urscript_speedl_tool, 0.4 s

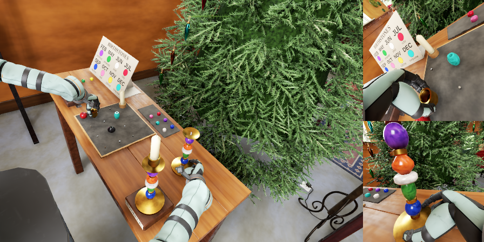R 112 644 500, -50 60 62, 77 -1 64, 38, tips 19 4 104, 17 73 106, 5 37 56. L -306 625 738, 0 100 0, -18 0 -98, 24, tips 12 -20 104, 21 -58 105, 5 -57 105. Base. Camera 662, 10 64 76, 99 -15 0

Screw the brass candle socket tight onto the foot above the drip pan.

speedl(in_tool([0.000, 0.000, 0.001, 0.00, 0.00, 0.00]), a=5) # right
rq_move(181) # right
set_thumb([0.000, -0.003, 0.000]) # right
set_index([0.000, 0.005, 0.000]) # right
set_middle([0.000, -0.001, 0.005]) # right
speedl(in_tool([0.054, 0.016, -0.075, 0.00, -0.01, 0.12]), a=5) # left
rq_move(225) # left
set_thumb([0.003, -0.003, -0.001]) # left
set_index([0.000, 0.000, 0.000]) # left
set_middle([0.000, 0.002, 0.000]) # left
set_base([0.000, 0.000, 0.000])
